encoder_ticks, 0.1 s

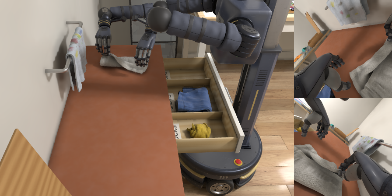R joints 72 16 -60 41 122 -78 -82, 648 -39 821, -4 44 -90, -8 90 44, 0, tips 15 38 125, 22 54 127, 7 53 127, -12 47 122, -28 49 109. L joints 105 3 -110 99 88 -107 158, 467 34 825, 3 6 -100, -39 -92 -7, 60, tips 14 -9 125, 21 -85 126, 4 -84 125, -13 -84 121, -28 -87 109. Torso joints 537. Base. Camera 406 1213 1550, 2 -77 -63, -100 -3 0
2870,2235,1363,2511,3438,1157,1120,0,15,38,125,22,54,127,7,53,127,-12,47,122,-28,49,109,3247,2080,793,3170,3049,828,3844,60,14,-9,125,21,-85,126,4,-84,125,-13,-84,121,-28,-87,109,537,0,0,2048

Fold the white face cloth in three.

2869,2234,1363,2511,3438,1157,1119,0,21,83,100,18,27,113,5,37,119,-12,48,122,-28,49,109,3249,2079,785,3163,3048,839,3839,52,15,-13,125,21,-81,126,4,-79,126,-13,-79,121,-28,-81,109,537,0,0,2048
